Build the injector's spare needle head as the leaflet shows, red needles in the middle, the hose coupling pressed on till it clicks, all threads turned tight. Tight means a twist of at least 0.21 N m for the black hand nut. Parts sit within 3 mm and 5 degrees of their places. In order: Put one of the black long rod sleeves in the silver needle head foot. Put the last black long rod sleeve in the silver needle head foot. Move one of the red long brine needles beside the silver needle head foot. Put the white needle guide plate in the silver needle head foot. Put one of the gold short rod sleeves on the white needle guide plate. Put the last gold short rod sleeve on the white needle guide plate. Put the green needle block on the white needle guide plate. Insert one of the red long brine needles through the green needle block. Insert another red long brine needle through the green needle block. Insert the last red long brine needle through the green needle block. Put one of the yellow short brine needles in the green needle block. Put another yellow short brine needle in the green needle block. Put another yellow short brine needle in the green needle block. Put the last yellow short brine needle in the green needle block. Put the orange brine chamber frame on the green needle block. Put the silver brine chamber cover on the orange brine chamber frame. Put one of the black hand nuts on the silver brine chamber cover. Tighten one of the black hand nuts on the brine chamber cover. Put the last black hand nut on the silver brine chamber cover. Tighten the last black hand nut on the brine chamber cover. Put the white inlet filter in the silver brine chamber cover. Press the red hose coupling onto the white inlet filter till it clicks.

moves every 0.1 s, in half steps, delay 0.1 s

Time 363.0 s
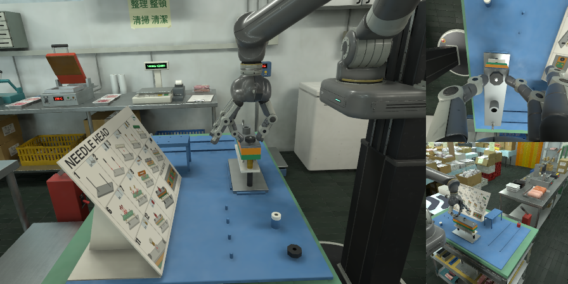C520 R525566440500600500400500496035t500470676i530609669m500528678r470612667e604453400

R500500500500464500500i500513490r500509493
R500500500500446500500e498500501
R500500500500426500500
R500500500500412500500r500505496
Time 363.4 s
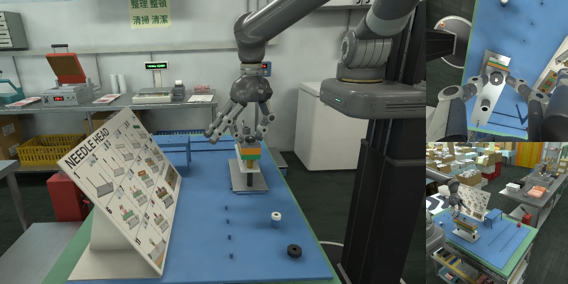C520 R525566440500600500407500463035t500470676i530623659m500528678r470621661e604452400

R500500500500404500500i500501499r500504496e499494506
R502500499500402500500i500501499
R502500499500404500500r500501499
R502500499500404500500
